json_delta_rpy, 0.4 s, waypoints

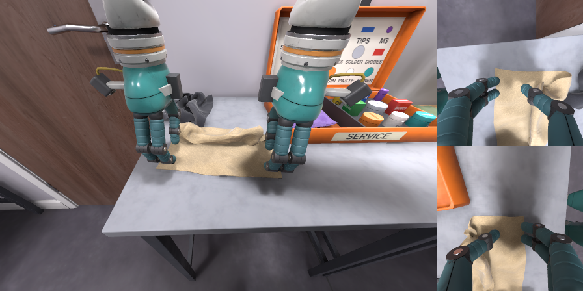R 382 -100 38, 1 0 -100, -100 7 -1, 34, tips 0 -26 145, 12 25 147, -12 25 146. L 402 95 36, 0 0 -100, 99 -11 0, 35, tips 0 27 146, 12 -25 147, -12 -25 147. Base. Head 0 42. Camera 192 0 227, 74 0 -67, 0 -100 0

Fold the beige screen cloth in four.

{"right": {"position": {"x": 0.3, "y": 0.1, "z": -19.5}, "thumb": {"thumb_x": 0.0, "thumb_y": 0.2, "thumb_z": 0.0}, "index": {"index_x": 0.0, "index_y": 0.1, "index_z": 0.1}, "middle": {"middle_x": 0.0, "middle_y": 0.1, "middle_z": -0.1}}, "left": {"position": {"x": 0.3, "y": 0.3, "z": -18.9}, "rotation": {"roll": 0.0, "pitch": -0.1, "yaw": 0.1}, "grip": 0.27, "thumb": {"thumb_x": 0.0, "thumb_y": -0.2, "thumb_z": 0.0}, "index": {"index_x": 0.0, "index_y": -0.8, "index_z": 0.0}, "middle": {"middle_x": 0.0, "middle_y": -0.2, "middle_z": -0.3}}, "base": {"forward": 0.0, "left": -0.1, "turn_left": 0.0}, "head": {"pan": -0.1, "tilt": 0.0}}
